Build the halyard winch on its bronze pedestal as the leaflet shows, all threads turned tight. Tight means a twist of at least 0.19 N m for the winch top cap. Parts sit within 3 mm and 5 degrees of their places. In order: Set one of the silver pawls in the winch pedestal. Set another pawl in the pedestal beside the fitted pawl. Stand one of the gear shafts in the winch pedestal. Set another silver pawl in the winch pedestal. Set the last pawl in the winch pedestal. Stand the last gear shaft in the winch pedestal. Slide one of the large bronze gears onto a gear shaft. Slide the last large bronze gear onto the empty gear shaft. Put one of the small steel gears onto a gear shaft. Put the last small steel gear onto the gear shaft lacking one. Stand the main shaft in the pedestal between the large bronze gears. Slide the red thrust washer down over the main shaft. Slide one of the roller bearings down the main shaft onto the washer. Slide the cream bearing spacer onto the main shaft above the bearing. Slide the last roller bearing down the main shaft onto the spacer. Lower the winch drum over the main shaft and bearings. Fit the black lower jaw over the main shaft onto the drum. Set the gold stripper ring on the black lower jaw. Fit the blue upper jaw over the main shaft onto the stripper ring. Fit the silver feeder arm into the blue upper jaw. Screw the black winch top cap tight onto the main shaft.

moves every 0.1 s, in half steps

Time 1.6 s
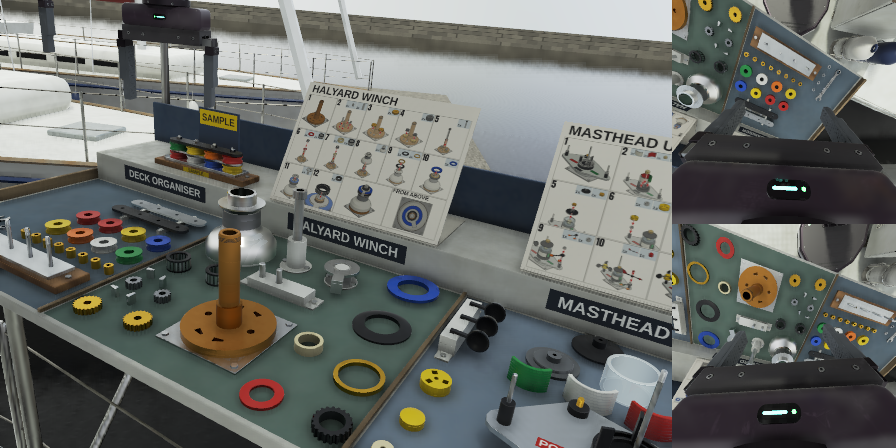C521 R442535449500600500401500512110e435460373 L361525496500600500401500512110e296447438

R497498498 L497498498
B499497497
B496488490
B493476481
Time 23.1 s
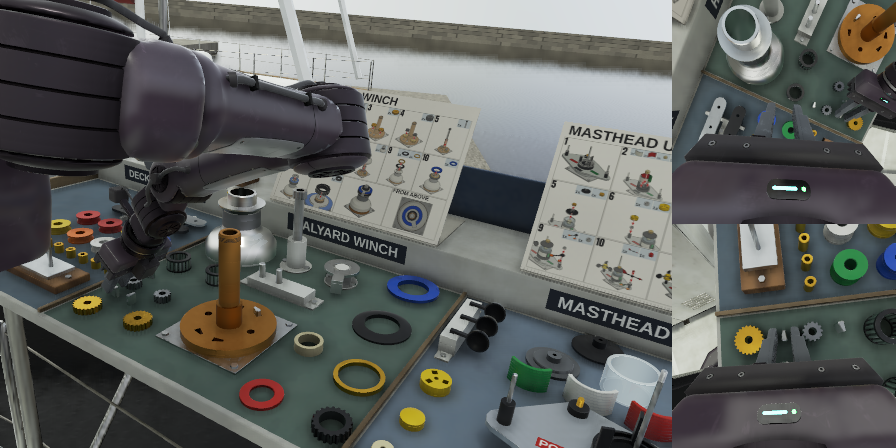C521 R411620460450581531553500585019e501530399 L422581502541591493483500401025e333497464

R502502497500500500500
hold
R501500498
hold
R499496497
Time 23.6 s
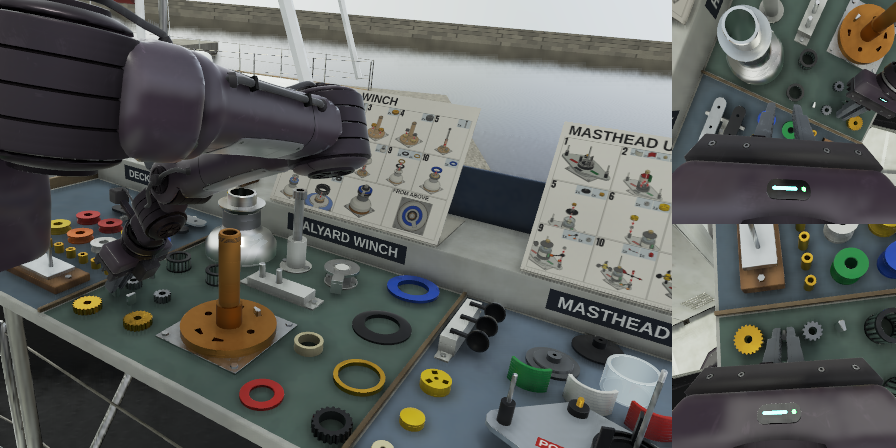C521 R411620460450581531553500585007e501530399 L422581502541591493483500401025e333497464

R499478497
R505460499500498500500
R536460510500486500500
R568470522501474503500
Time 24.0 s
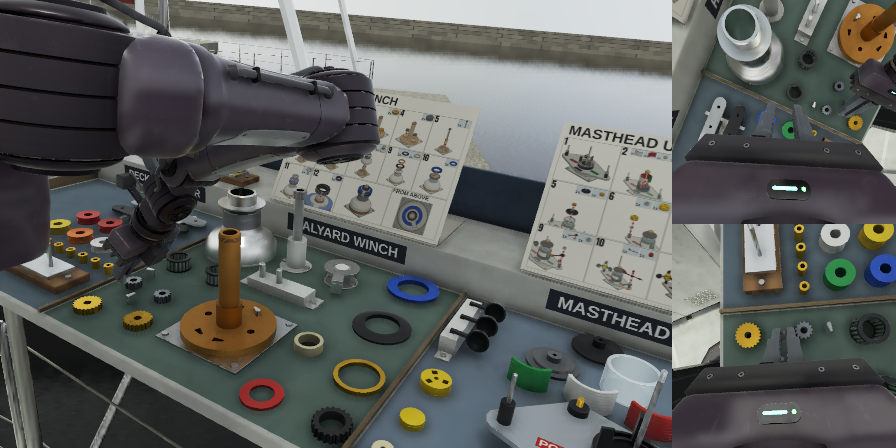C521 R416613462448581527546500589007e503526398 L422581502541591493483500401025e333497464

R595482528501464503500
R611492528501460503500
R620496525502462504500
R622498514501464505500
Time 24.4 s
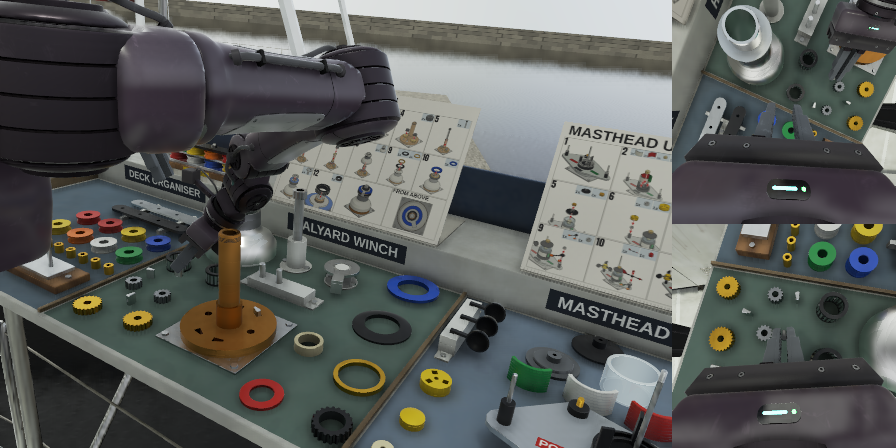C521 R441612468440579512519500598007e507520396 L422581502541591493483500401025e333497464

R620498497500468504500
R614500479501476503500
R596502459502488501500
R577506441499498497500
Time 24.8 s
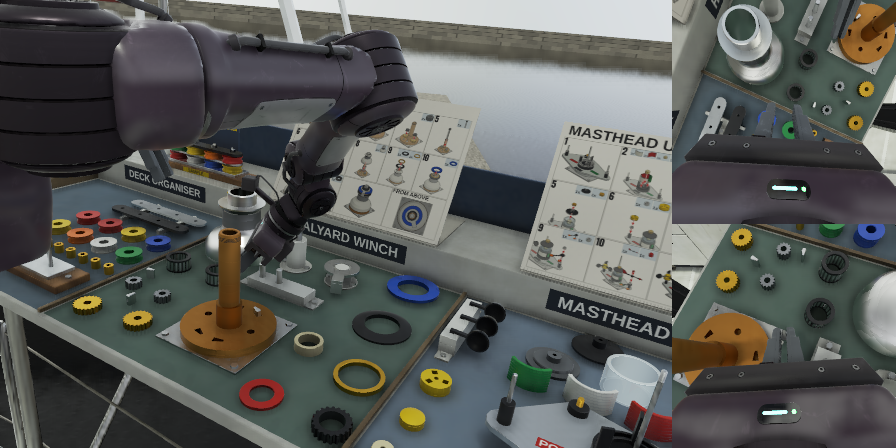C521 R464612463437578504505500600007e510516393 L422581502541591493483500401025e333497464

R545506427499508495500
R516506426498516492500
R502502453500512493500
hold
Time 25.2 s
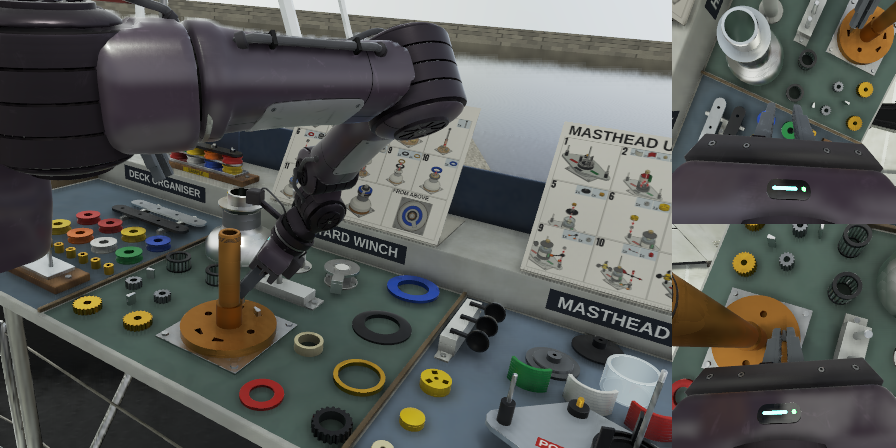C521 R468613451442581508513499599007e519513381 L422581501541591493483500401025e333497464

hold
R497500501
hold
R498504496
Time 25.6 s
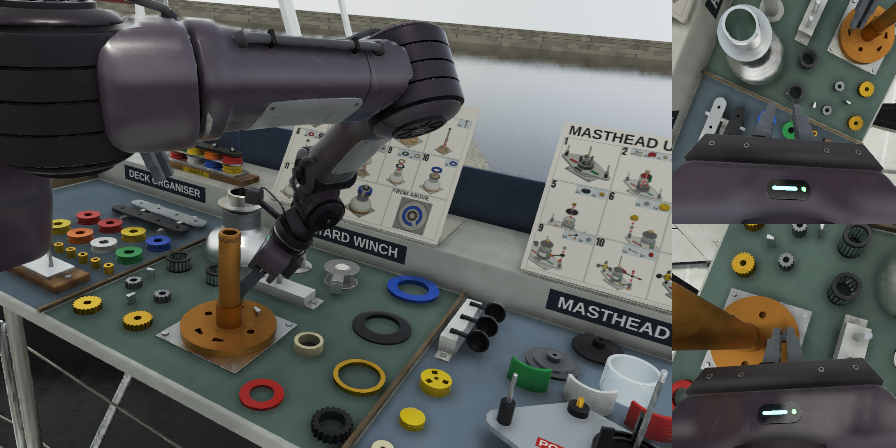C521 R468614452442581508513500599007e519513381 L422582502541591493483500401025e333497464

R498508496500498500500
R498510496
R498510499500498500500
R501510498
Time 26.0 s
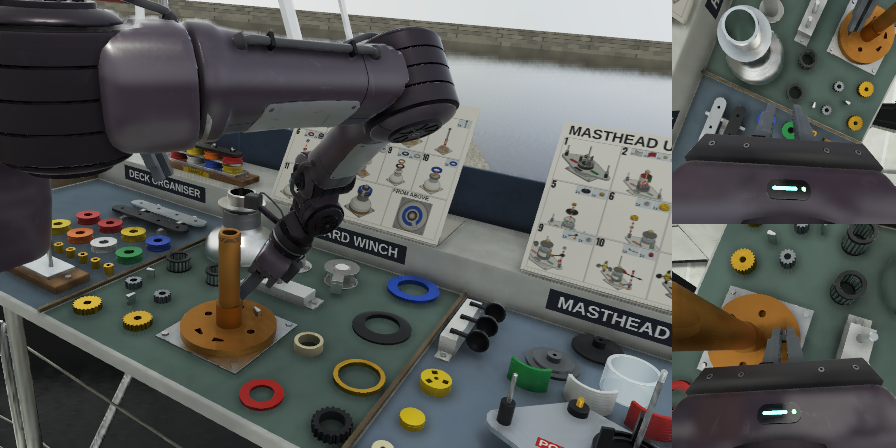C521 R467616451441581507511500599007e518514382 L422581502541591493483500401025e333497464

R501510498
R499514497
R498510499
R499506497
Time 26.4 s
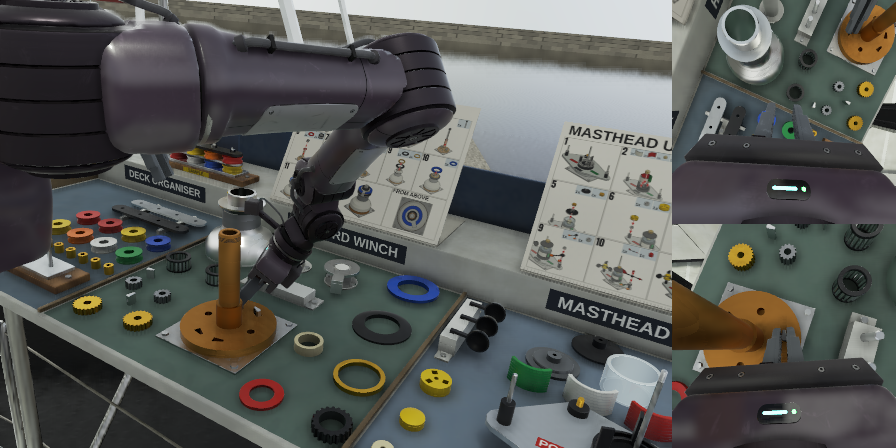C521 R468618451441581506511500599007e518516383 L422581502541591493483500401025e333497464

hold
hold
hold
R501498498
hold
